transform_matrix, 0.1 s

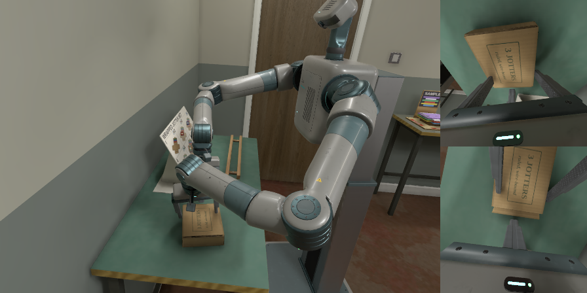R 525 131 47, -1 16 -99, 100 6 0, 0. L 537 219 54, -9 -43 -90, 99 6 -12, 117. Base. Camera 540 1001 670, -8 -91 -42, -100 6 5
right matrix: -0.058 0.998 -0.008 0.525 0.986 0.058 0.156 0.131 0.156 0.001 -0.988 0.047; gripper: 0.000
left matrix: -0.104 0.991 -0.088 0.537 0.902 0.056 -0.427 0.219 -0.418 -0.124 -0.900 0.054; gripper: 0.117
base: 0.000 0.000 0.000

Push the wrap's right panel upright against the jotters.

right matrix: -0.057 0.998 -0.009 0.530 0.989 0.058 0.138 0.148 0.138 -0.001 -0.990 0.045
left matrix: -0.092 0.994 -0.059 0.538 0.904 0.058 -0.423 0.220 -0.417 -0.093 -0.904 0.047; gripper: 0.116
